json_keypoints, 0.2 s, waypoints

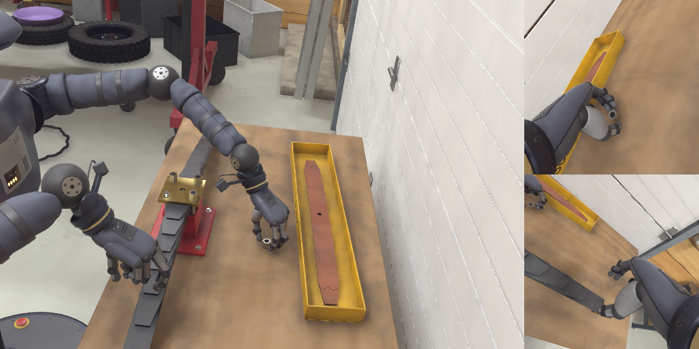R 492 -287 200, 0 0 -100, 100 0 0, 61, tips 15 9 125, 24 85 126, 6 85 126, -10 40 66, -22 39 60. L 709 86 20, 0 0 -100, -82 57 0, 30, tips 15 -25 124, 24 -70 125, 6 -70 125, -10 -41 66, -21 -39 60. Base. Camera 731 -982 892, -4 85 -53, 99 10 8
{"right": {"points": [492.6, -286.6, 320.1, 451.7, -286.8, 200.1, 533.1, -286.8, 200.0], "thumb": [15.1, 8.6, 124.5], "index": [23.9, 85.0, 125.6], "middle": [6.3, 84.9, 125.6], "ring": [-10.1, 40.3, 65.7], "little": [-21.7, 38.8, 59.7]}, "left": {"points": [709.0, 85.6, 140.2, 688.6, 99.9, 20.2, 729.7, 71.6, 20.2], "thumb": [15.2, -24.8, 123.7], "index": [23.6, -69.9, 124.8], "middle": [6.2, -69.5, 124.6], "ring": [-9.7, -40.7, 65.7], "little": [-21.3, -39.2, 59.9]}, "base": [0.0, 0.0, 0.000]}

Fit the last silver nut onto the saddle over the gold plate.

{"right": {"points": [492.4, -286.6, 320.2, 451.6, -286.8, 200.2, 533.1, -286.8, 200.2], "thumb": [15.2, 8.8, 124.5], "index": [23.7, 84.5, 125.6], "middle": [6.3, 84.7, 125.6], "little": [-21.0, 38.9, 59.1]}, "left": {"points": [709.3, 86.3, 138.6, 692.6, 98.1, 18.6, 726.6, 74.7, 18.6], "thumb": [15.7, -32.1, 122.5], "index": [23.2, -65.1, 124.4], "middle": [6.3, -66.0, 123.2], "ring": [-9.7, -40.8, 65.3], "little": [-21.1, -39.2, 58.8]}}
